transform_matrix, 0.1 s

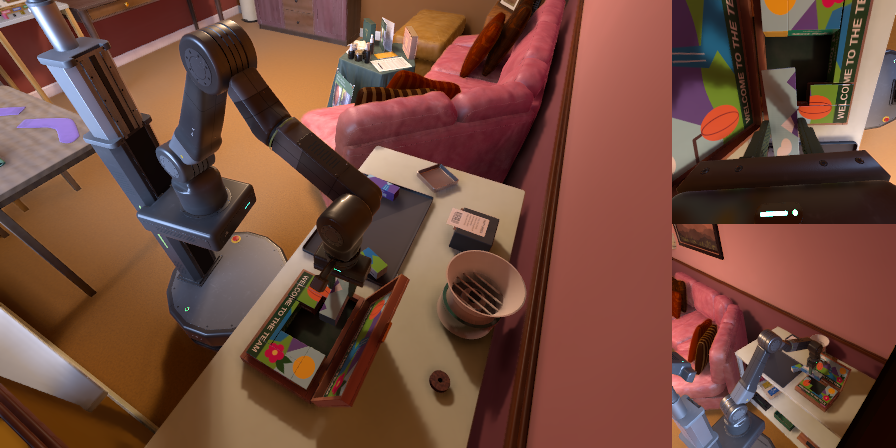R 610 -219 120, 0 1 -100, -99 10 0, 39. Base. Camera 722 -572 768, -22 62 -76, 94 33 0
matrix: -0.101 -0.995 -0.004 0.610 -0.995 0.101 0.005 -0.219 -0.005 0.005 -1.000 0.120; gripper: 0.039
base: 0.000 0.000 0.000

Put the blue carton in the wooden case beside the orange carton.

matrix: -0.163 -0.987 0.003 0.613 -0.987 0.163 0.005 -0.262 -0.006 -0.002 -1.000 0.113; gripper: 0.038
